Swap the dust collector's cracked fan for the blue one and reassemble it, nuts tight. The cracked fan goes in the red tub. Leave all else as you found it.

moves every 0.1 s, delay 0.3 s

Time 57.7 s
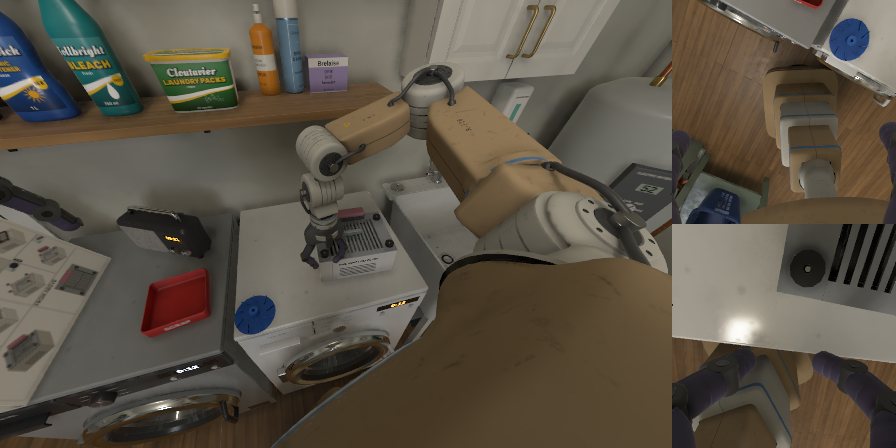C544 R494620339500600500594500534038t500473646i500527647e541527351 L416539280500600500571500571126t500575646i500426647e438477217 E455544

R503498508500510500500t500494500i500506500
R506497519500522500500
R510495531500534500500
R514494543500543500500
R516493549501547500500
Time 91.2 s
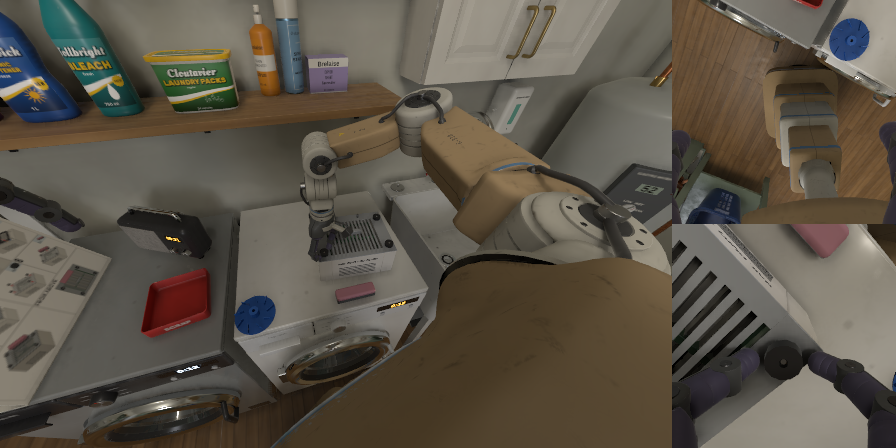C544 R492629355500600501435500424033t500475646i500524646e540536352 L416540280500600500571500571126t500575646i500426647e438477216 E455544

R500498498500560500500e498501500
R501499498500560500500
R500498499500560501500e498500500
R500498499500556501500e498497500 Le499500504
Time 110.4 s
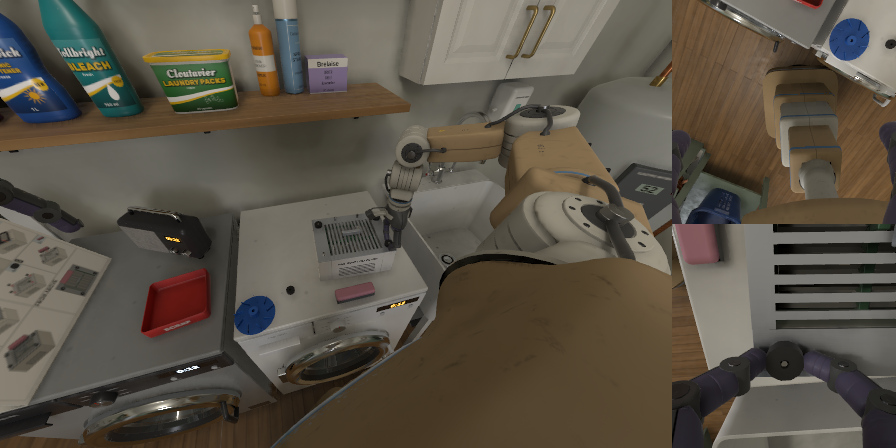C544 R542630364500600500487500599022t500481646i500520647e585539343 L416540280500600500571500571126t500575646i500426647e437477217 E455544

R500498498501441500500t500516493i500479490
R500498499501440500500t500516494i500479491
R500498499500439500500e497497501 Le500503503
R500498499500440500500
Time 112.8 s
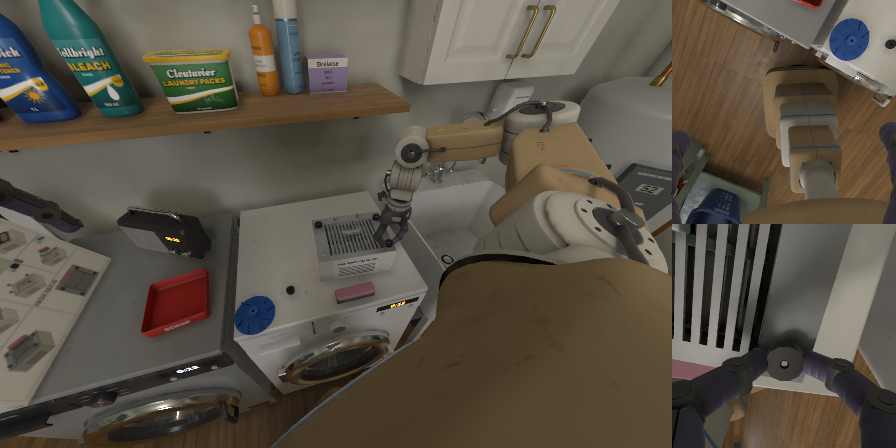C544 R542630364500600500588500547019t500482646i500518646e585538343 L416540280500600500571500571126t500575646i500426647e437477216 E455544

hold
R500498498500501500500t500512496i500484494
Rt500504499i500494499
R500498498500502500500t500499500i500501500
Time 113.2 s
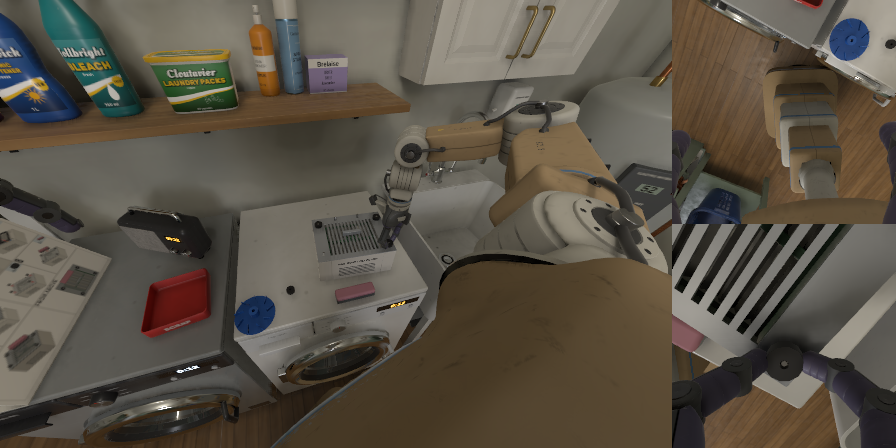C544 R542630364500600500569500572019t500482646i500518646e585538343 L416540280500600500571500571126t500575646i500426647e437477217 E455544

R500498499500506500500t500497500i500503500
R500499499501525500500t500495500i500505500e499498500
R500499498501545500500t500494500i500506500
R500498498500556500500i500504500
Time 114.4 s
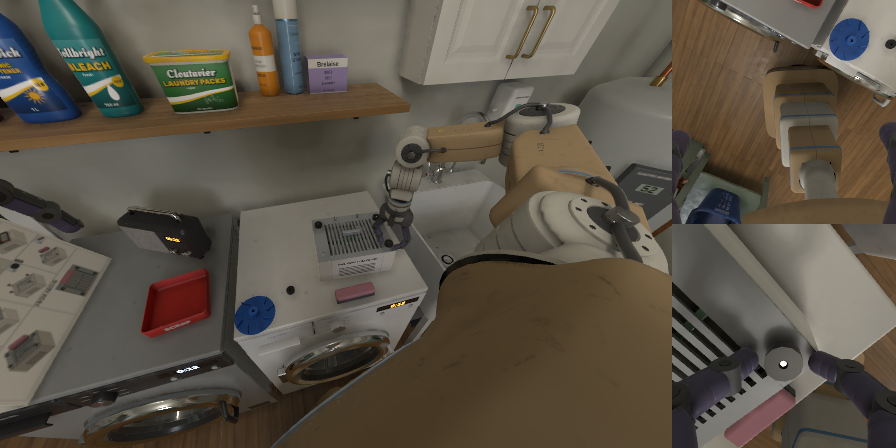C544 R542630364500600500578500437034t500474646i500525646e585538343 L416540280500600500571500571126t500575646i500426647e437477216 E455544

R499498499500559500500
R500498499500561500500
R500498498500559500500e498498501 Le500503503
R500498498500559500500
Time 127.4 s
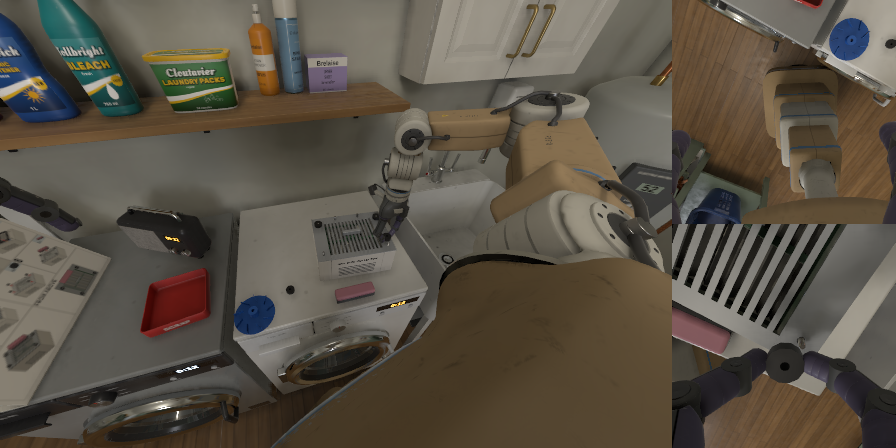C544 R536620361499600501582500558020t500482646i500519646e583534344 L416539280500600500571500571126t500575646i500426647e437476216 E455544

R451505471499545500500t500515494i500478491e447495511
R452510471500544501500e446501507
R453517471500543501500
R456523474499541501500
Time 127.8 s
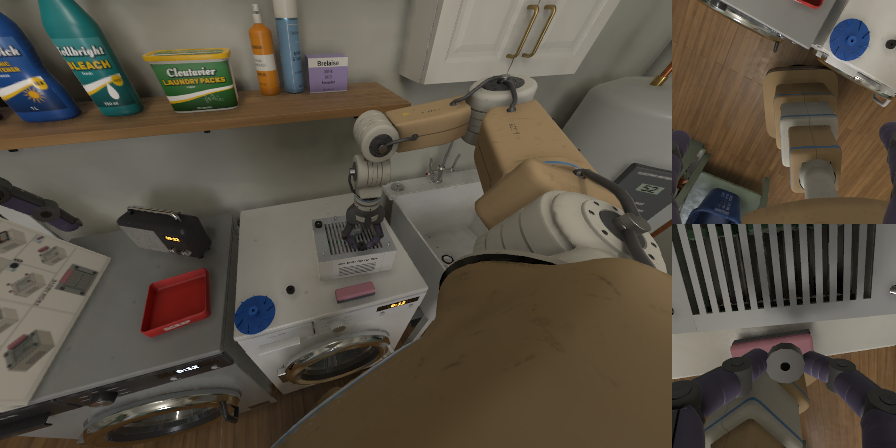C544 R516619350500600501600500497020t500482646i500519646e565530350 L416540280500600500571500571126t500575646i500426647e437476216 E455544

R461530477500538501500
R465537479500535501500
R474542485500527501500
R483546489500520501500
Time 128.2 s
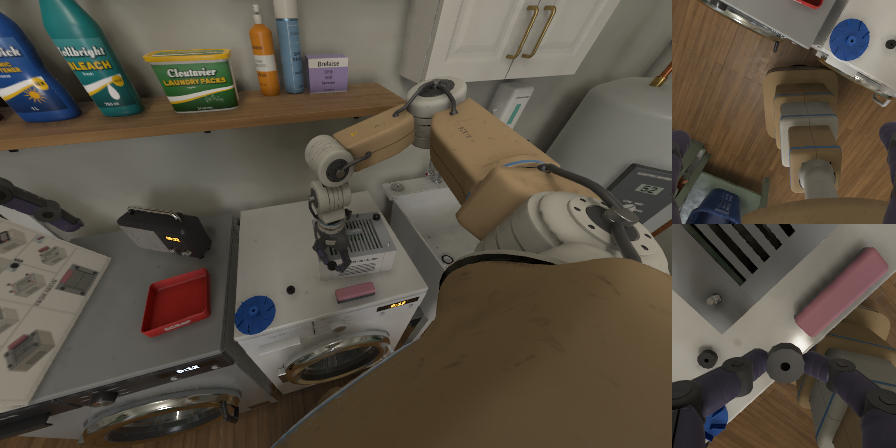C544 R496626339501600500579500439019t500483646i500519646e541533352 L416540280500600500571500571126t500575646i500426647e438476217 E455544

R492543494501511501500
R499535499501504501500
R501525500
R501516500e496508497
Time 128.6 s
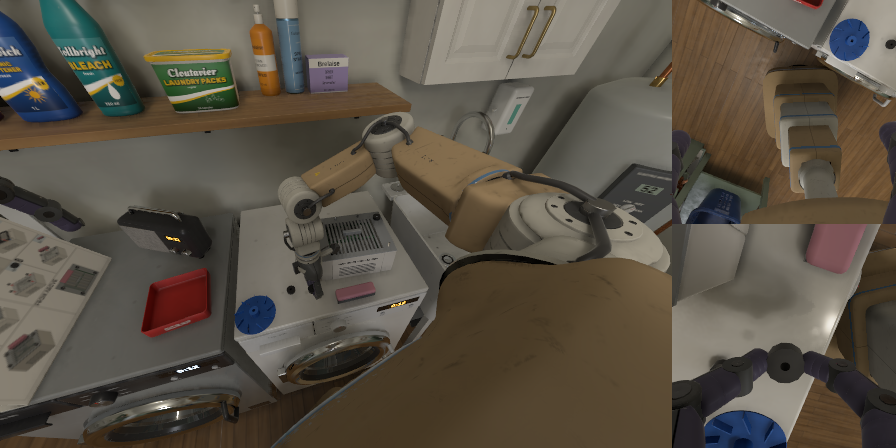C544 R484645332501600499547499412019t500483646i500519646e526547349 L416540280500600500571500571126t500575646i500426647e438476217 E455544

R501507500t500512496i500482493
Rt500507498i500488496
Rt500506498i500489496
Rt500508497i500487495
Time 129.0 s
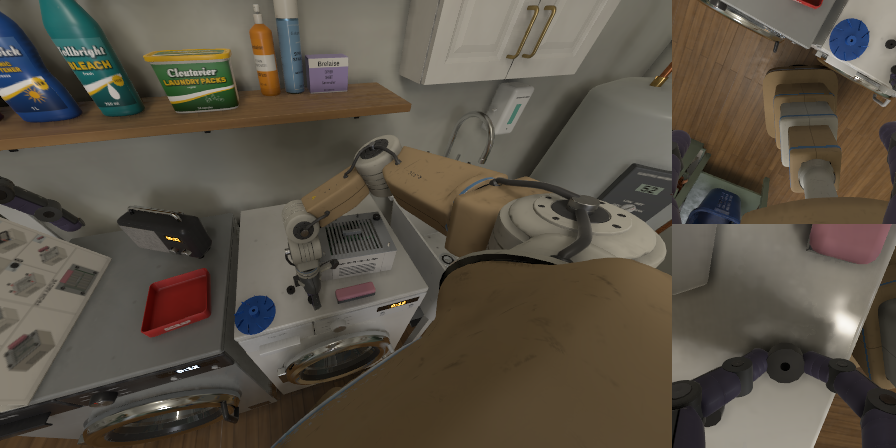C544 R483657332500600500544500410019t500483646i500519646e524554346 L416539280500600500571500571126t500575646i500426647e438476216 E455544

Rt500507498i500489497
Rt500502499i500496499
Rt500499500i500501500
Rt500496500i500503500
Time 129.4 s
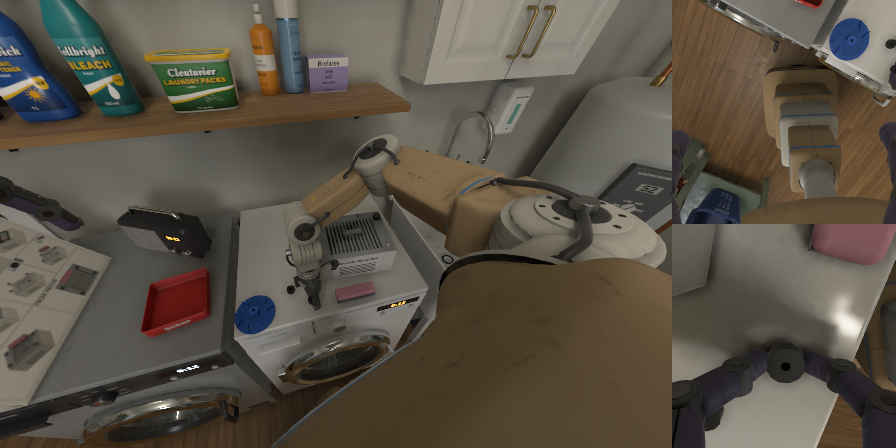C544 R483657332500600500544500410020t500483646i500519646e524554347 L416539280500600500571500571126t500575646i500426647e438476217 E455544

Rt500495500i500505500
Rt500491500i500508500
Rt500490500i500508500
Rt500491501i500508501
Ri500506501
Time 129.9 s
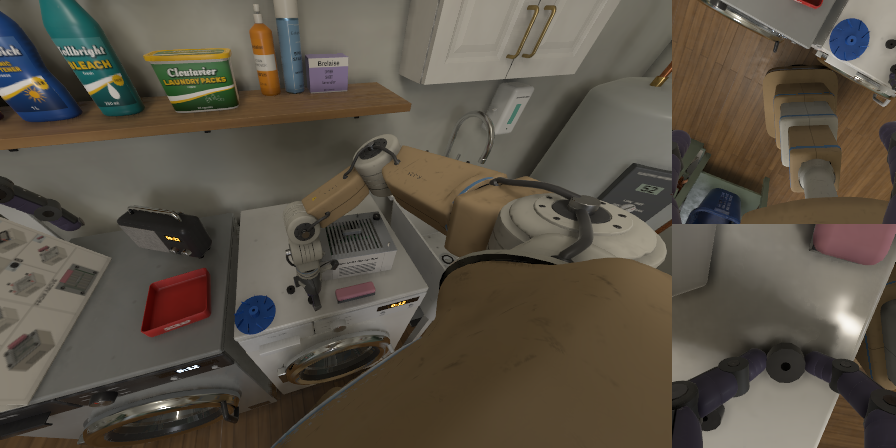C544 R483657332500600500544500410025t500480645i500521646e524554347 L416539280500600500571500571126t500575646i500426647e438476217 E455544

Rt500503500i500496500
R500497498t500511498i500485497
R501487498t500517495i500477493
R501474499500501500500t500516495i500478493
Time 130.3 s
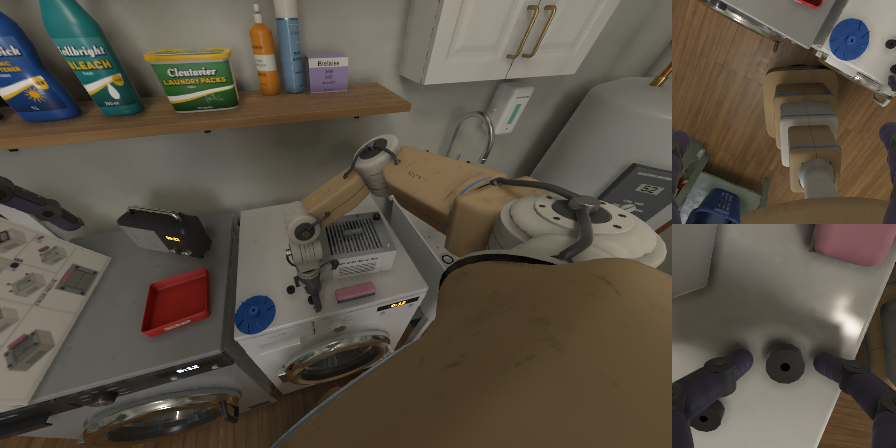C544 R484657332500600500544500410042t500470646i500529646e524554347 L416539280500600500571500571126t500575646i500426647e438476217 E455544

R502460501500505500500t500493502i500510503
R503450503500510500500
R506444506500516499500
R508443508500521499500e512458504 Le499502503
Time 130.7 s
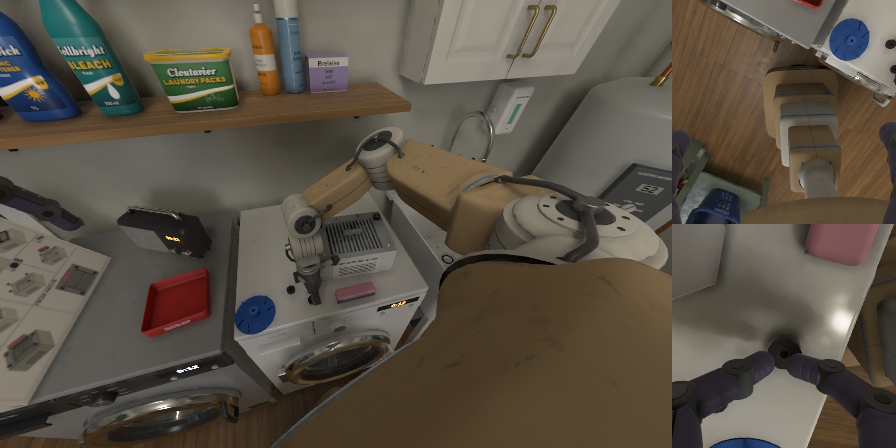C544 R484650332500600500543500409004t500487642i500507640e525551348 L416539280500600500571500571126t500575646i500426647e438476216 E455544

R511443512500529499500e514449501
R515445517499537499500i500501500e520450498
R520451522499545499500e526458497
R523459524499551499500e529471497
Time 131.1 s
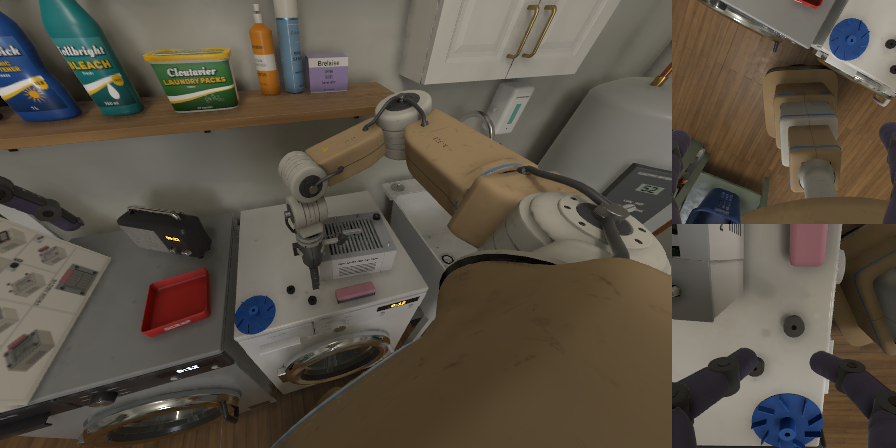C544 R486627336499600501518501402036t500473646i500526647e531537350 L416539280500600500571500571126t500575646i500426647e438476216 E455544

R524469526499554499500e528484498
R524478527500554499500e524488497
R524487527500553499500e521494498
R523493528500553499500e520501500
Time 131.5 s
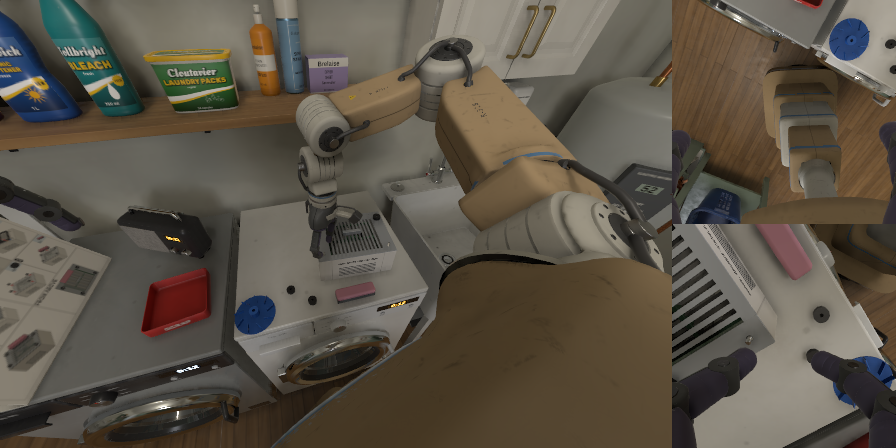C544 R495608346499600500451500413037t500473646i500527647e543519350 L416539280500600500571500571126t500575646i500426647e438476217 E455544

R524498528500552499500e518507501
R525502528500553500500e517510501
R526506528501554500500e516511501
R526509528501553499500e512513502
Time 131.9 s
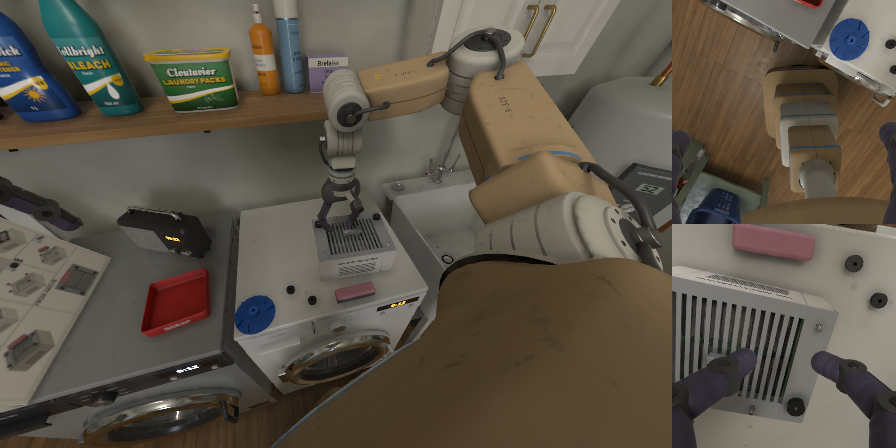C544 R505603358500600499404500474037t500473646i500527647e554517349 L416539280500600500571500571126t500575646i500426647e438476216 E455544

R526512529501553499500e509513502
R526514529501552500500e507511501
R527516530501553500500
R527516531501552500500
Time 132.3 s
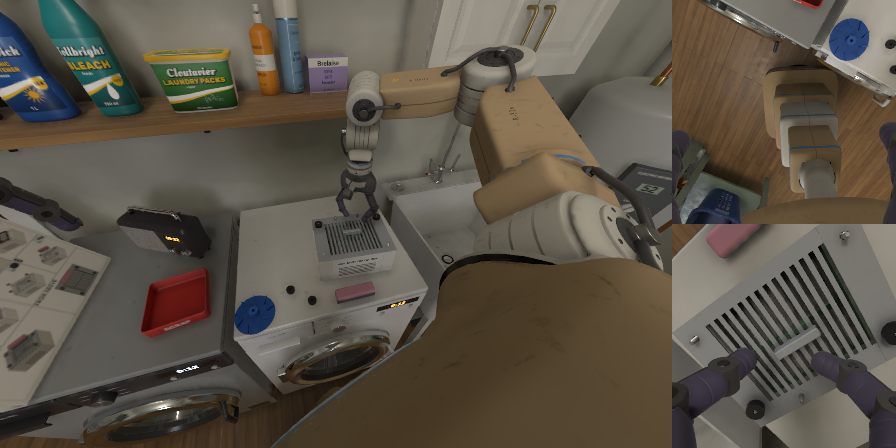C544 R516607371500600499414500551037t500473646i500527647e562522350 L416539280500600500571500571126t500575646i500426647e437477216 E455544

R528517531501551500500
R526517529501546500500
R521513524501536499500
R515507517501524500500
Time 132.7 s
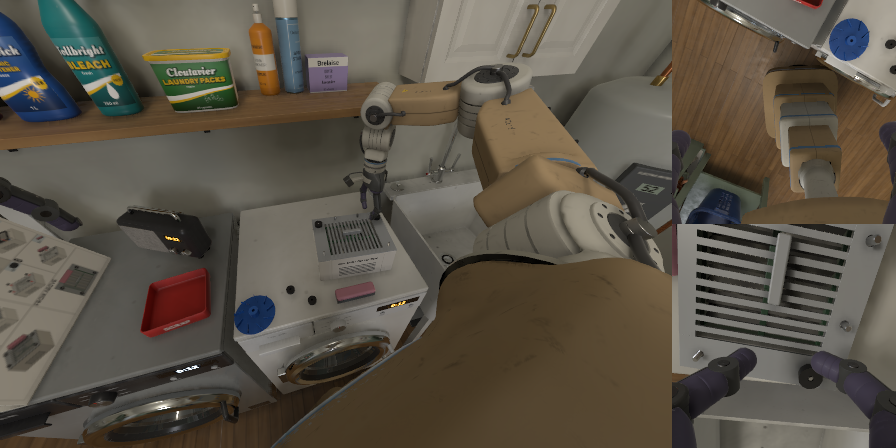C544 R528615385500600499476501597037t500473646i500527647e565527350 L416539280500600500571500571126t500575646i500426647e437476216 E455544

R508502508501512500500
hold
R499498498501500500500
R499498498501500500500
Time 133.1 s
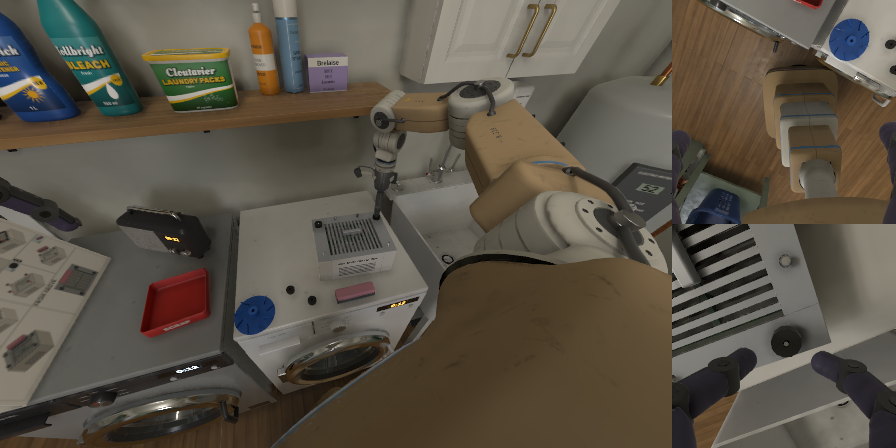C544 R536620395500600499524501597037t500473646i500527647e562532351 L416539280500600500571500571126t500575646i500426647e437476216 E455544

hold
R500500498
R500508497
R500516496500499500500
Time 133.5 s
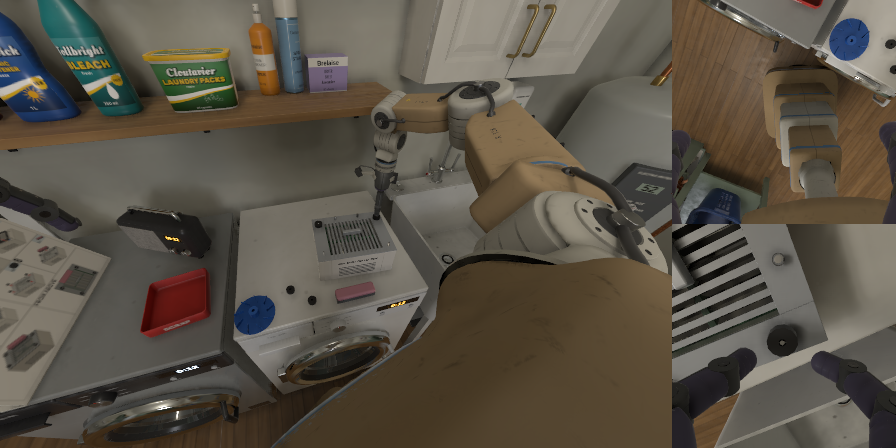C544 R536620395500600500525500597037t500473646i500527647e562533351 L416539280500600500571500571126t500575646i500426647e437476216 E455544

R500518497
R499515498501499500500
R500508498
hold
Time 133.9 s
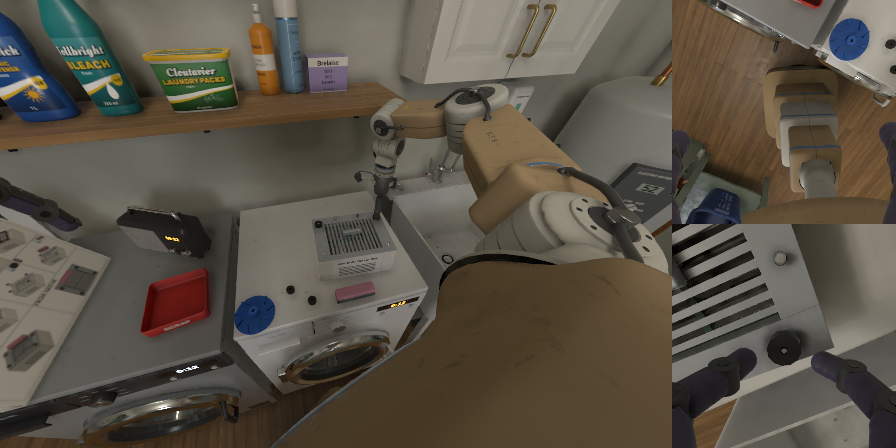C544 R536626395500600500524500597037t500473646i500527647e562535351 L416539280500600500571500571126t500575646i500426647e437476216 E455544

hold
hold
hold
R499498498t500505500i500495500
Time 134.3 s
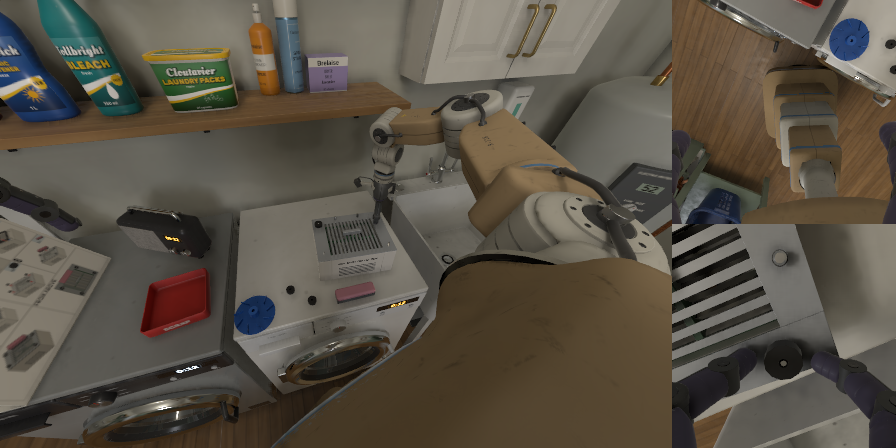C544 R536629395500600500524500597037t500473646i500527647e562537351 L416539280500600500571500571126t500575646i500426647e437476216 E455544

hold
R499498498499500500500t500505500i500495500
Rt500505500i500495500
Rt500505500i500495500
R501498498501496500500t500505500i500495500
R501498498501475500500t500500499i500494500
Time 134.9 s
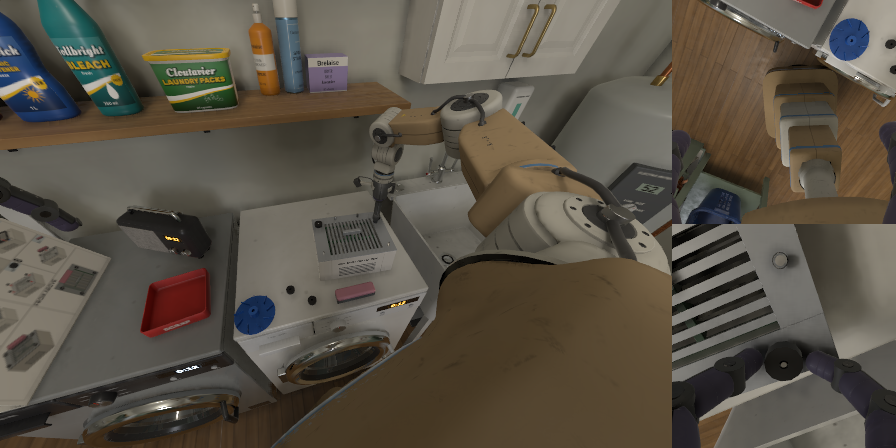C544 R536629395500600500524500597028t500478646i500522647e561537352 L416539280500600500571500571126t500575646i500426647e437476216 E455544

R501498498500453500500t500511496i500484494
R500498498500442500500t500522490i500469485
R500498498500440500500t500531484i500460474e496499502
R500497498500439500500
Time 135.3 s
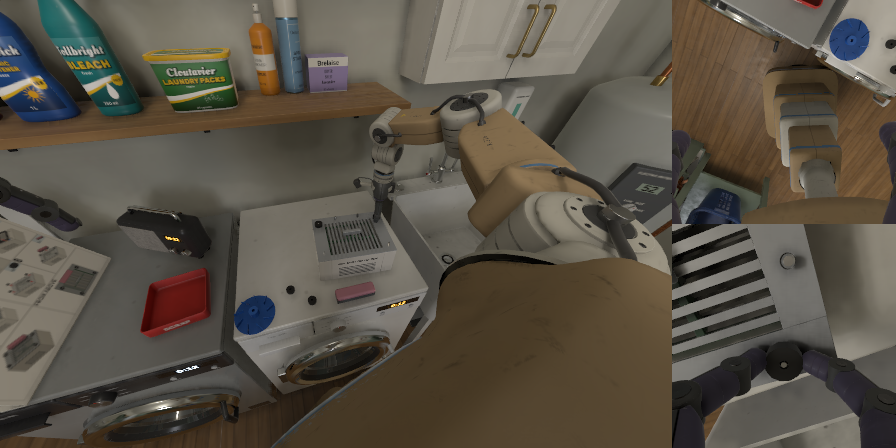C544 R536629395500600500509500600022t500480647i500519647e561537352 L416539280500600500571500571126t500575646i500426647e437476216 E455544

R500497498500440500500t500530484i500460475e496504501
R500497498500440500500
R500497498500440500500
R499497498501441500500e498501501
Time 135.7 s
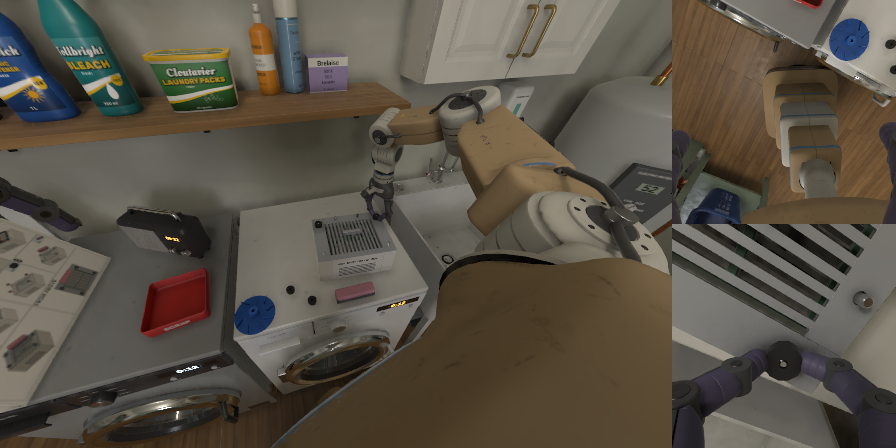C544 R536629395500600500429500570018t500482646i500517646e560536352 L416539280500600500571500571126t500575646i500426647e437476216 E455544

R499497498501440500500
R500497498500439500500e496501501
R499497498500439500500
R499497498500440500500e496503501
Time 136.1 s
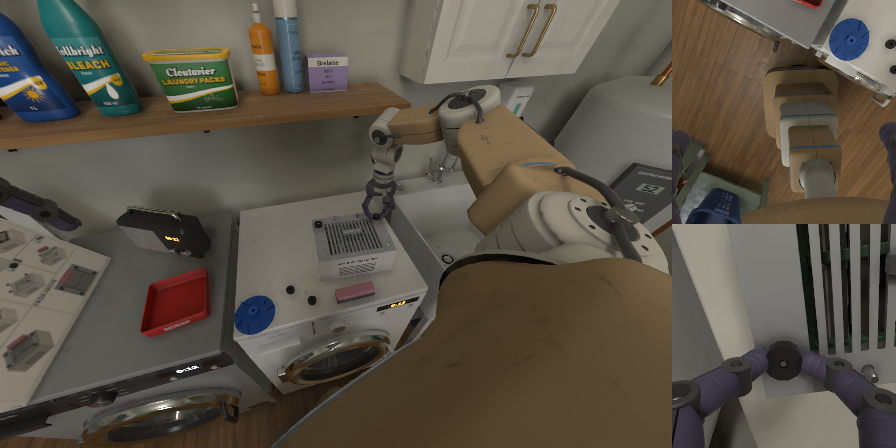C544 R536629395500600500401500490018t500482646i500517646e561536352 L416539280500600500571500571126t500575646i500426647e437476216 E455544

R499497498500440500500
R499498498500441500500
R499497498500439500500e496502502
R499497498500439501500
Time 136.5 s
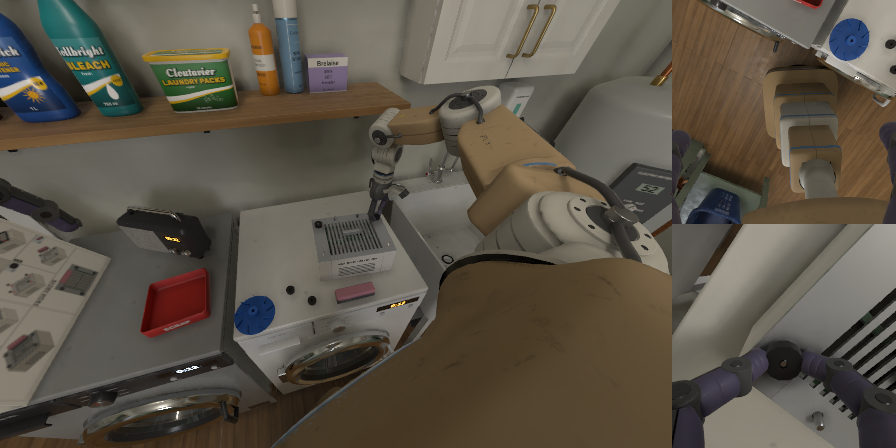C544 R536629395500600500447500415018t500482645i500517646e561536352 L416539280500600500571500571126t500575646i500426647e437476216 E455544

R499498498500441501500e497503500
R499497498501441500500
R499497498501440500500
R499497498500439500500e496502502
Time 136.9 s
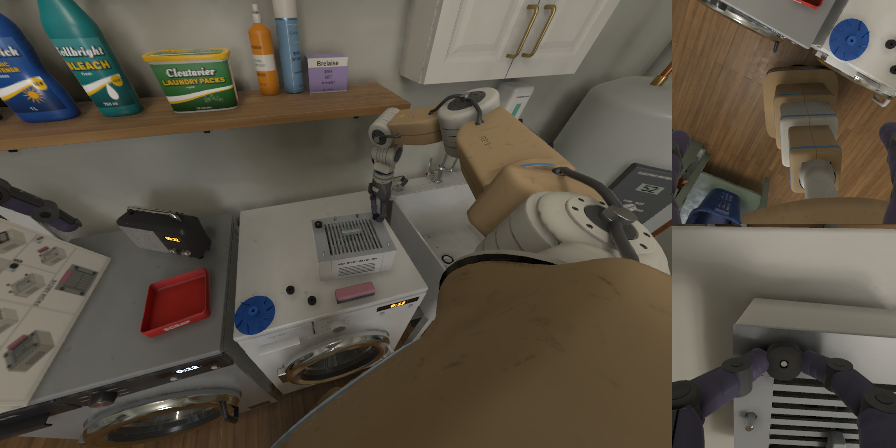C544 R536629395500600499534499406018t500482645i500517646e560536352 L416539280500600500571500571126t500575646i500426647e437476216 E455544

R499497498500439501500
R500498498500440501500e498503500
R500498498501444500500
R500497498500465500500
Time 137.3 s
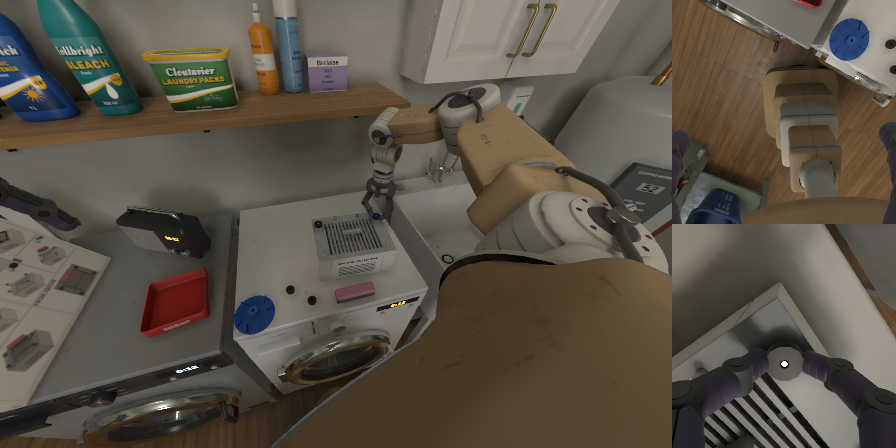C544 R536629395501600500594499467018t500483645i500517646e560536352 L416539280500600500571500571126t500575646i500426647e437476216 E455544

R500497498500488500500
hold
hold
Rt500522490i500467483
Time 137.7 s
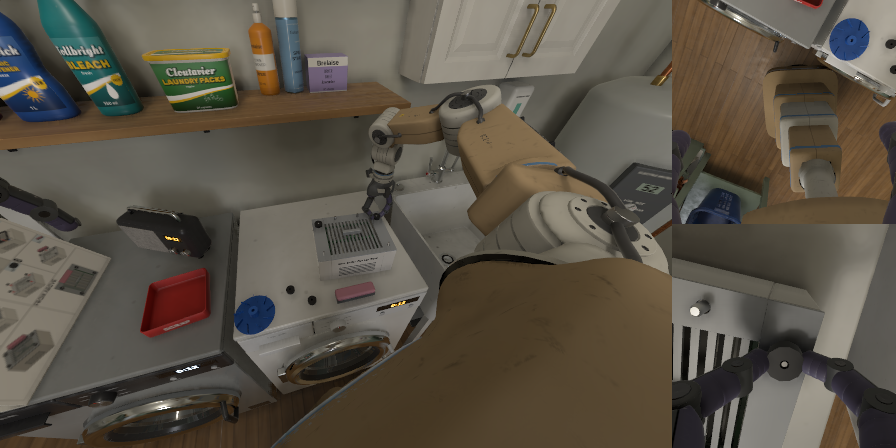C544 R536629395500600500592500539018t500483645i500517646e560535352 L416539280500600500571500571126t500575646i500426647e437476216 E455544

R500498498500501500500t500508497i500488496
R500498498500502500500t500499500i500501500
R500498498500506500500t500497500i500503500
R500498498500525500500t500495500i500504500
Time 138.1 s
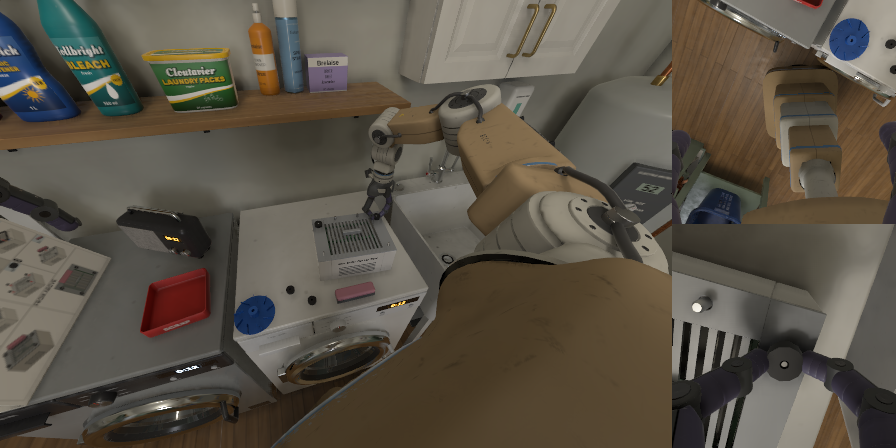C544 R536629395500600500591500541018t500482645i500517646e560535352 L416539280500600500571500571126t500575646i500426647e437476216 E455544

R500498498500545500500t500493500i500506500
R501498497500556500500t500495500i500506499
R500498497500558500500i500503500
R500499497500560500500
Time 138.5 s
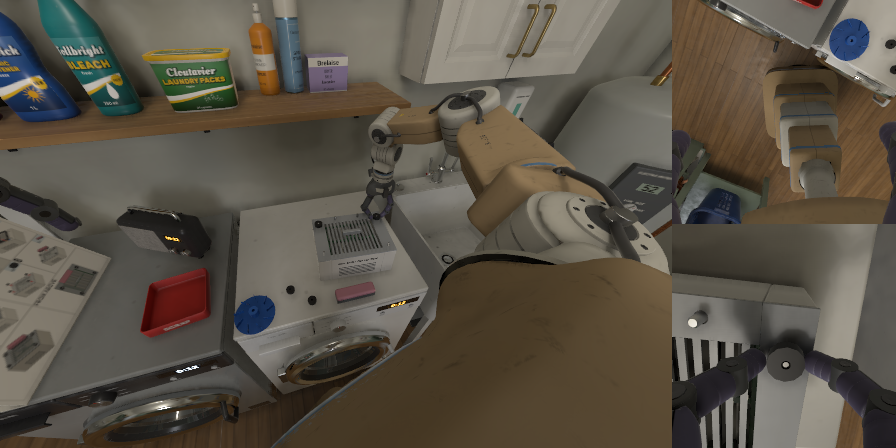C544 R536629395500600500599500516027t500478646i500522647e560536352 L416539280500600500571500571126t500575646i500426647e437476216 E455544

R500499498500559500500
R500498498500559500500i500499500
R501498498500559500500e497501501
R501498497500560500500
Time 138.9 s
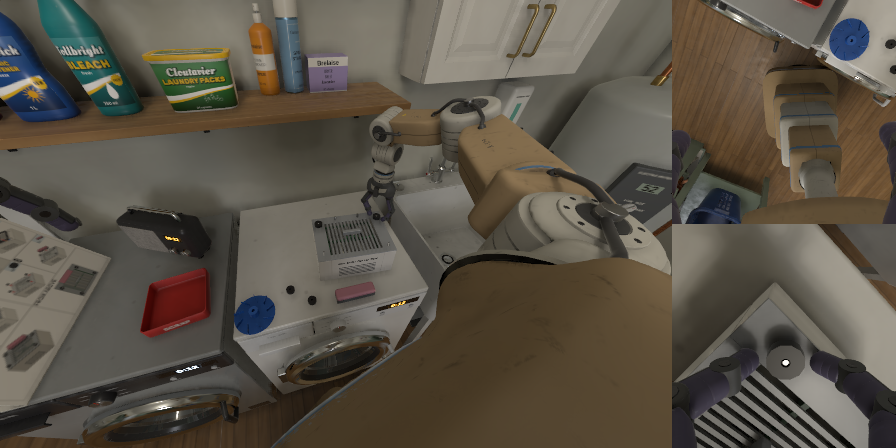C544 R536629395500600500575500434035t500475646i500526647e561539352 L416539280500600500571500571126t500575646i500426647e437476216 E455544

R500497498500560500500e496499501
R500498497500560500500
R499498498500560500500e495500502
R501499498500560500500
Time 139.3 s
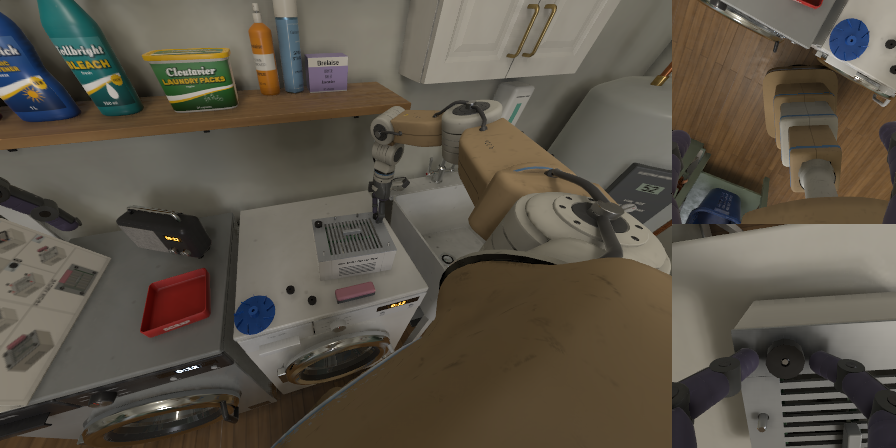C544 R536629395500600500497500400034t500474646i500525647e562540351 L416539280500600500571500571126t500575646i500426647e437476216 E455544

R500498498500559500500e496501500
R501498497499560500500
R500497498500559500500e495500502
R500498498500559500500e496498500
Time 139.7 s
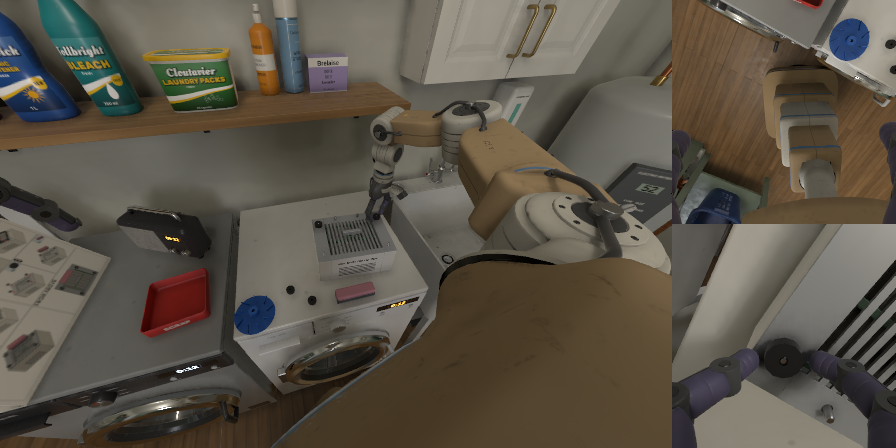C544 R536629395500600500420500440034t500474646i500525647e562540351 L416539280500600500571500571126t500575646i500426647e437476216 E455544

R500498498500559500500
R500498497500560500500e497501500
R500499497500560500500
R500498498500559500500e495499501
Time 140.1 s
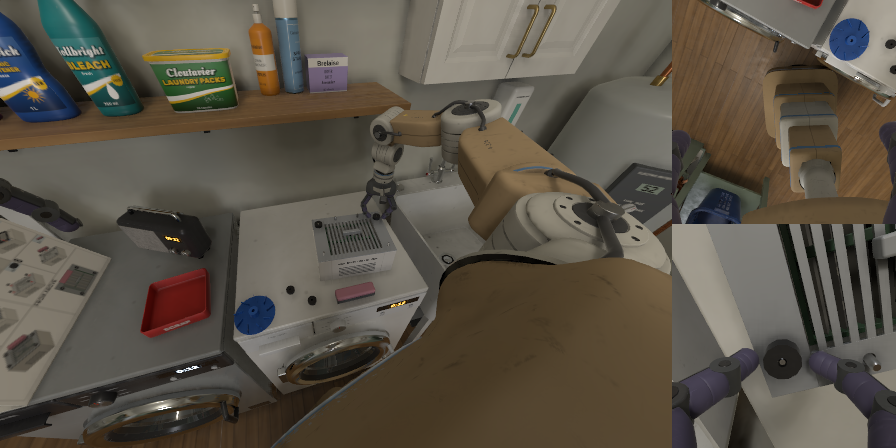C544 R536629395500600500403500524034t500474646i500525647e562540351 L416539280500600500571500571126t500575646i500426647e437476216 E455544

R501498498500559500500
R500497498500559500500e496501500
R501499497500555500500
R500498498500536500500
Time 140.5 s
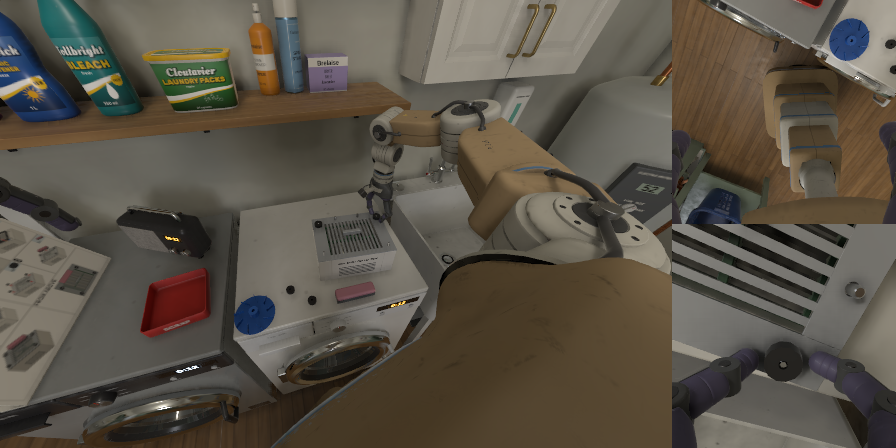C544 R536629395500600500458500591034t500474646i500525647e561540351 L416539280500600500571500571126t500575646i500426647e437477216 E455544

R500498498500512500500
hold
hold
hold
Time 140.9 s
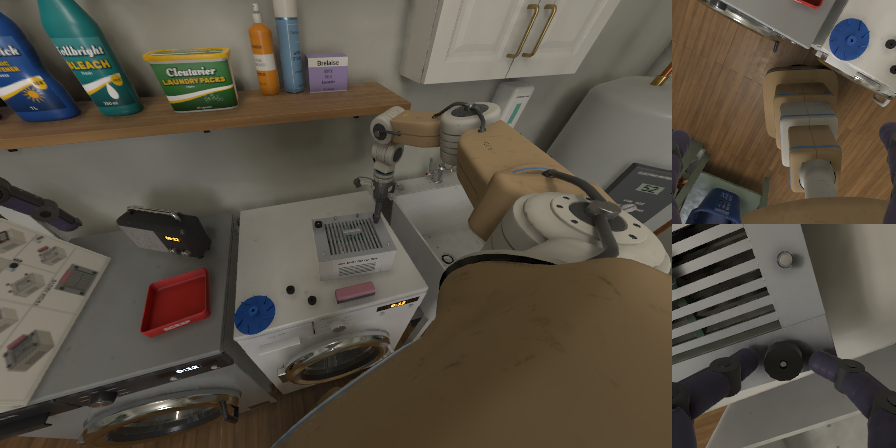C544 R536629395500600499520500598034t500474646i500525647e561541351 L416539280500600500571500571126t500575646i500426647e437476216 E455544

hold
R501498497t500504501i500495500
R502498497501500500500
Rt500504500i500495500
Rt500506500i500495500
Rt500506500i500495500
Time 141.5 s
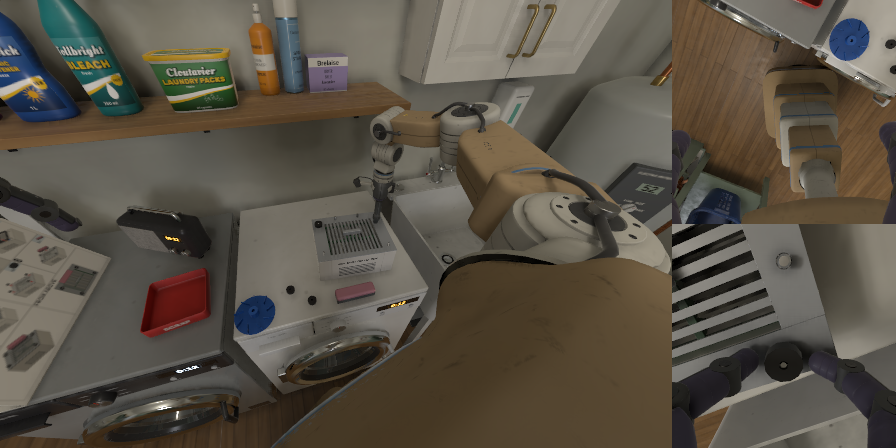C544 R536629395500600500520500598033t500475646i500524647e561541351 L416539280500600500571500571126t500575646i500426647e437476216 E455544

R499498498500496500500t500501500i500498500
R500498498500476500500t500505498i500491497
R500498498500454500500t500511495i500483493
R500498498500443500500t500516493i500477489
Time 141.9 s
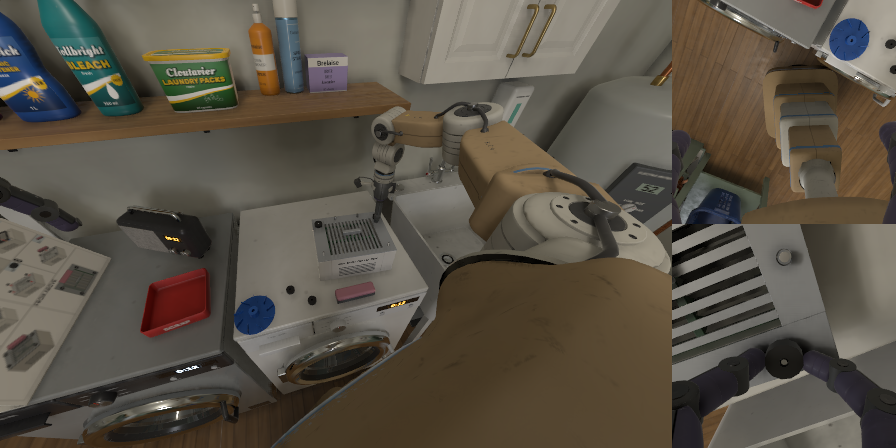C544 R536629395500600500521500598023t500480647i500520647e562541351 L416539280500600500571500571126t500575646i500426647e437476216 E455544

R500498498500441500500i500478490e494492501
R500498497501441500500t500515494i500477491
R500497497501441500500
R500497497500440500500
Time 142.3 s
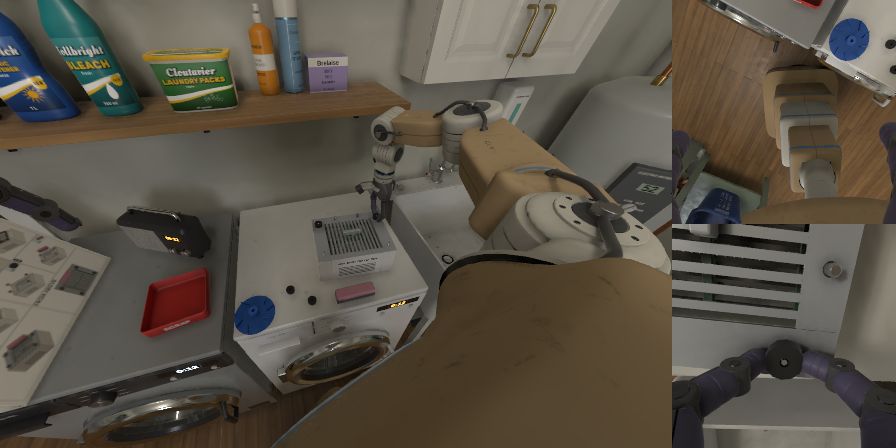C544 R536629395500600500464500593020t500481646i500518646e562540351 L416539280500600500571500571126t500575646i500426647e437476216 E455544

R500498497500441499500
R500498497500441499500
R500498497500442500500e495502500
R500498497500440500500
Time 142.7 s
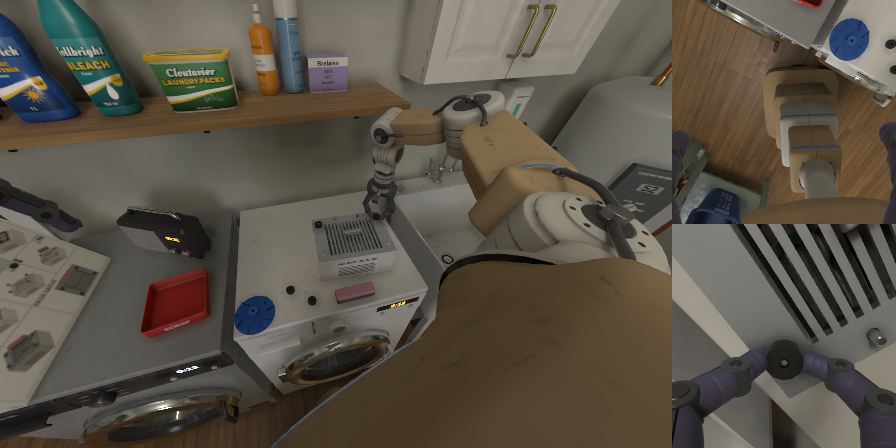C544 R536629395500600500405500532020t500481646i500518646e562537351 L416540280500600500571500571126t500575646i500426647e437476216 E455544

R501498497500441500500
R500498497500442499500e495502502
R501498497501440499500
R501498498501441500500e497501500
